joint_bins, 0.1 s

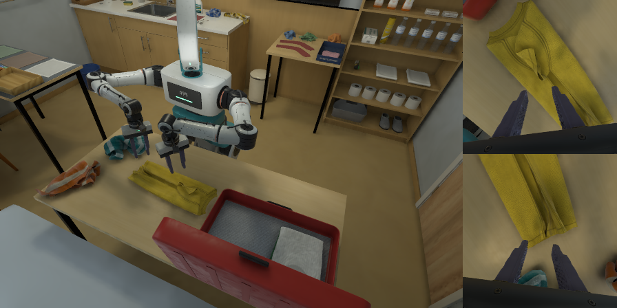R joints 98 34 -94 117 90 -86 23, 397 -98 92, 10 2 -100, 86 -50 7, 47. L joints 98 38 -89 109 101 -94 -47, 403 139 126, -6 -1 -100, 88 -47 -4, 48. Torso joints 261. Base. Camera 977 731 968, -64 -35 -69, -50 86 3

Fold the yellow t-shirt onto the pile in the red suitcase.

127 128 128 131 126 129 143 94 126 121 129 119 127 127 113 95 128 128 128 128
